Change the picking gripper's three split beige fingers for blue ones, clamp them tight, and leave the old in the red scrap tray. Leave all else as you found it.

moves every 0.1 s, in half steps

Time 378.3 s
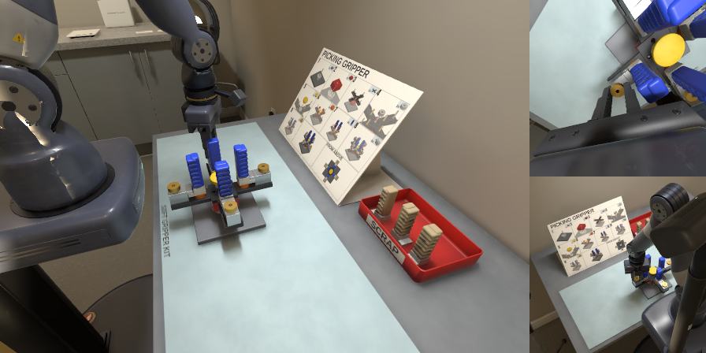C537 R464590392500600500481500402024e436453373

R501500497500610500500
R501500497500610500500
R501500497500608500500
R501500497500610500500
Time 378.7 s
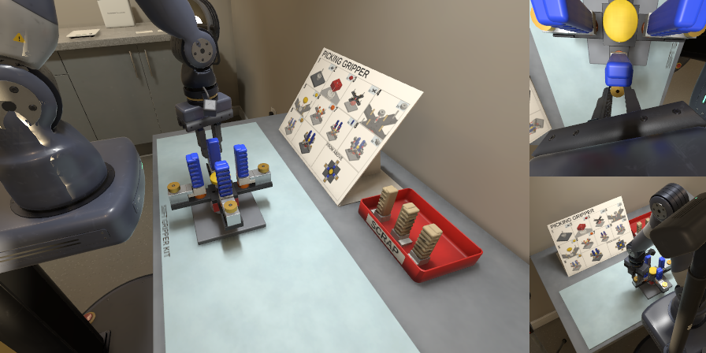C537 R464590392500600500421500439024e436453373

R499500498500608500500
R499500498502610499500
R499500498503610501500
R499500498501610502500
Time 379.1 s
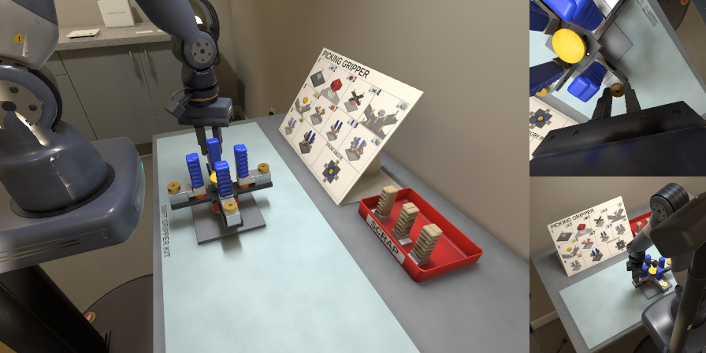C537 R464590392500600500404500526024e436453373

R499500498500608500500
R499500498500610500500
R499500498501610502500
R499500498501610502500
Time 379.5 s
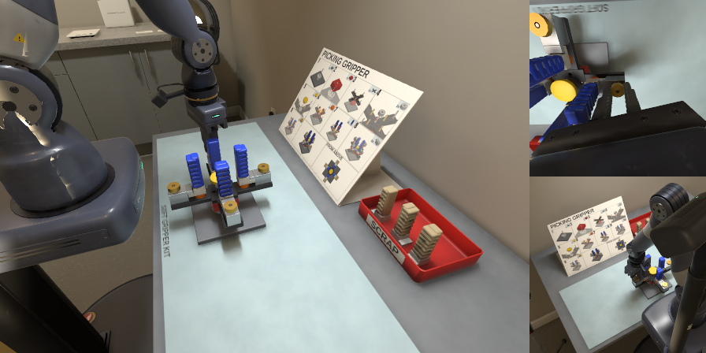C537 R464590392500600500445500583024e436453373

R499500498501610502500
R499500498502608499500
R499500498502608499500
R499500498503610501500
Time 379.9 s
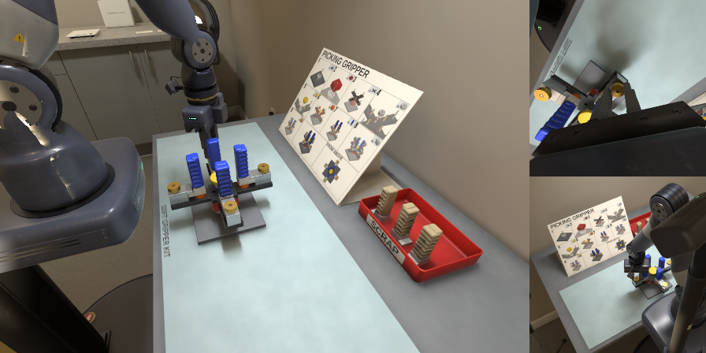C537 R464590391500600500534500594024e436453373

R499500498503608501500
R499500498503608501500
R499500498500608500500
R499500498500608500500
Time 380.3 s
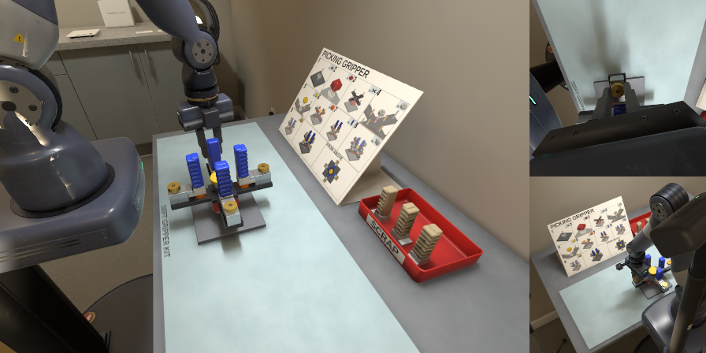C537 R464590391500600500592500540024e437453373

R499500498502608499500
R499500498502610499500
R499500498500610500500
R499500498500608500500
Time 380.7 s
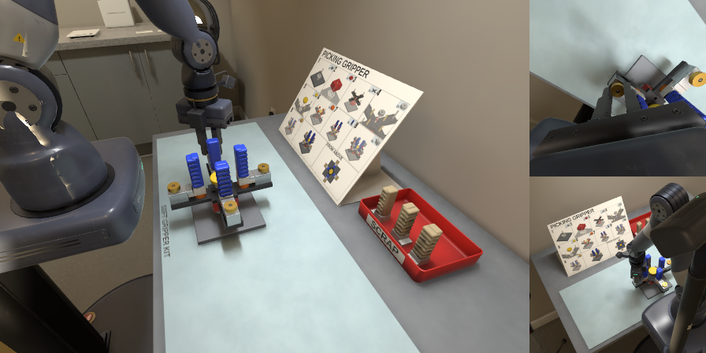C537 R464590391500600500595500469024e437453373

R499500498500586500500
R500500500500542500500
hold
hold
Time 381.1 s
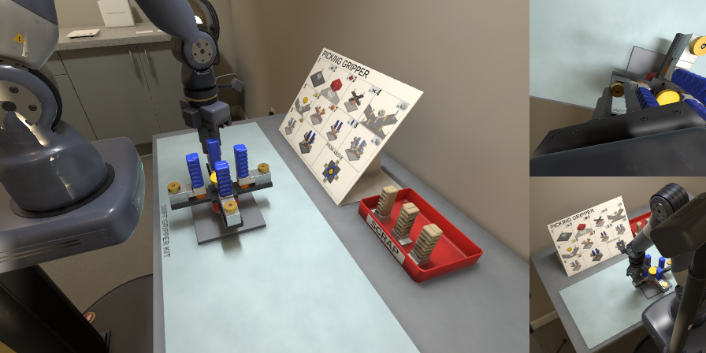C537 R464590391500600500576500435024e437453373

R499500498500500500510
hold
hold
hold
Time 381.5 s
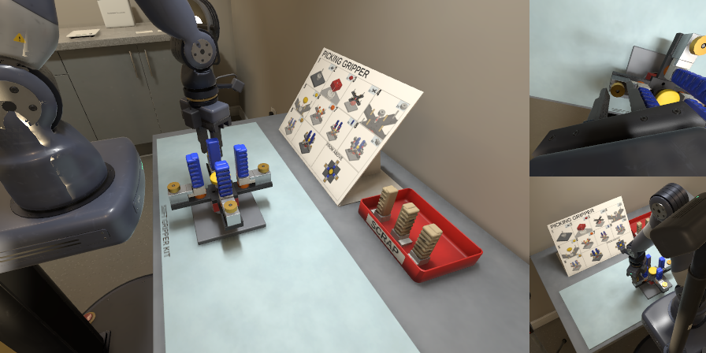C537 R464590391500600500576500435034e437453373

R500498500500492500500
R500498500500454500500
R501500497500414500500
R501500497500394500500
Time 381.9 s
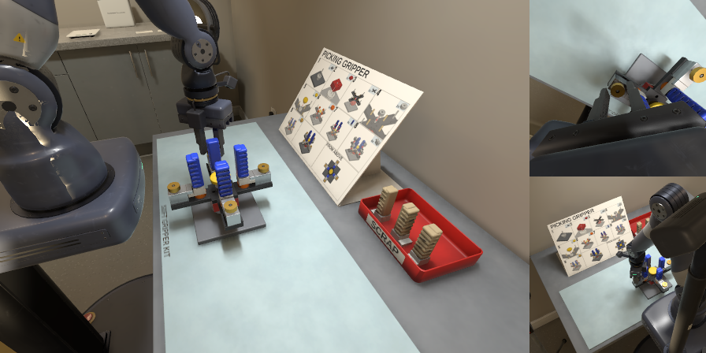C537 R464590391500600500597500474034e437453373

R499500498500392500500
R500498500500392500500
R500498500500390500500
R499500498500392500500
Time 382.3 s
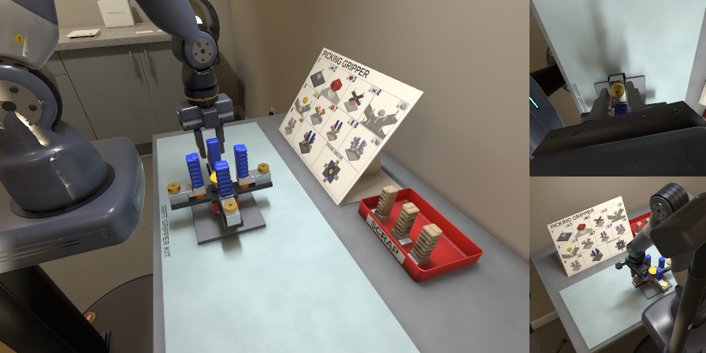C537 R464590392500600500585500553034e437453373

R499500498500390500500
R499500498500390500500
R499498498500392500500
R499500498500390500500
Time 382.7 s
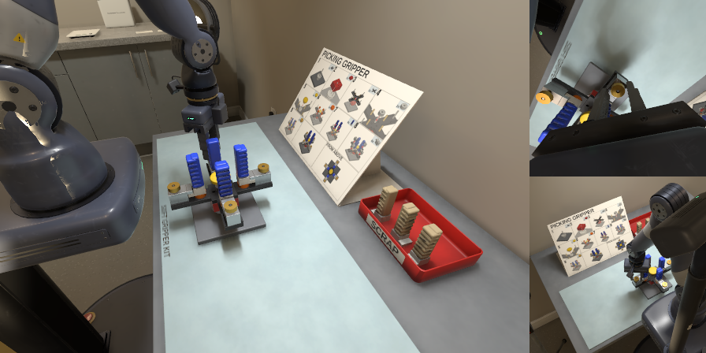C537 R464590391500600500519500598034e437453373

R499500498500392500500
R500500500500392500500
R500498500500392500500
R499498498499390498500
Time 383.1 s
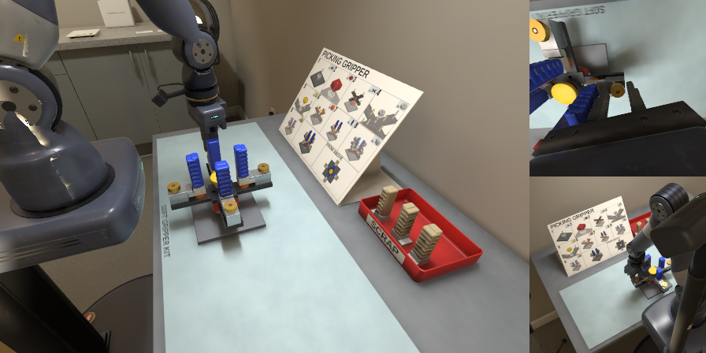C537 R464590392500600500441500580034e437453373

R499500498499392498500
R499500498500392500500
R502500499500392500500
R501498497500390500500
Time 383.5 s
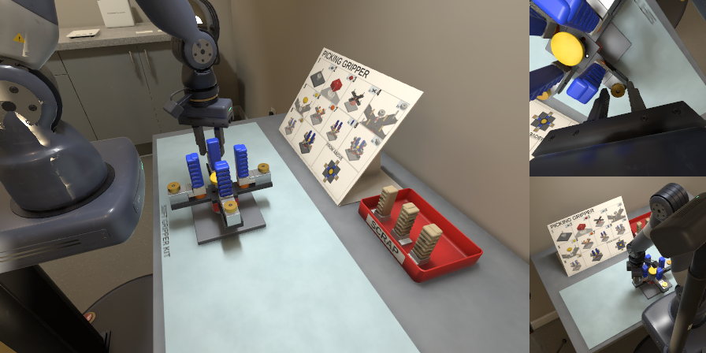C537 R464590392500600500401500511034e437453373

R499498498500392500500
R499500498500392500500
R499500498499392498500
R500500500499392498500
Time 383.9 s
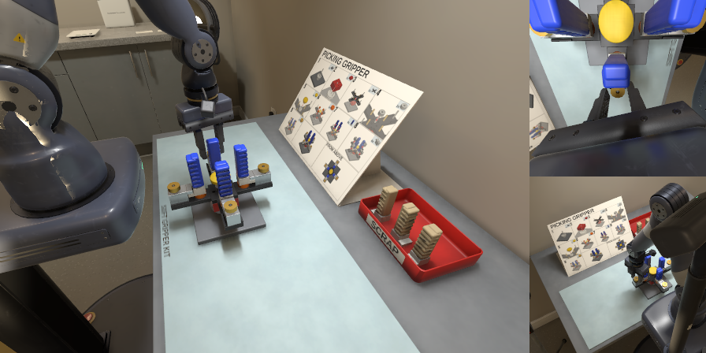C537 R464590391500600500424500435034e437453373

R500498500500390500500
R499500498500392500500
R499500498500390500500
R499500498500390500500
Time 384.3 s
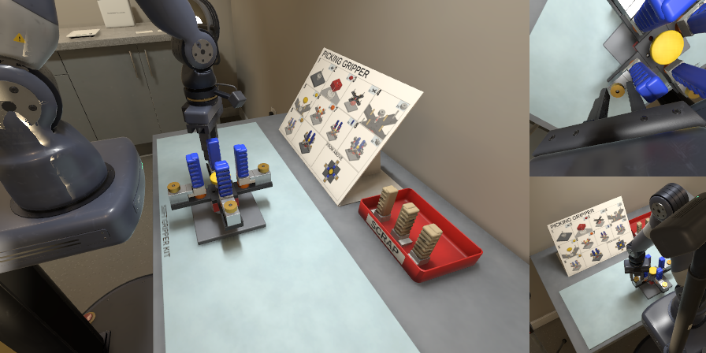C537 R464590392500600500496500400034e437453373

R500498500500400500500
R499498498500438500500
R499500498502476499500
R499500498
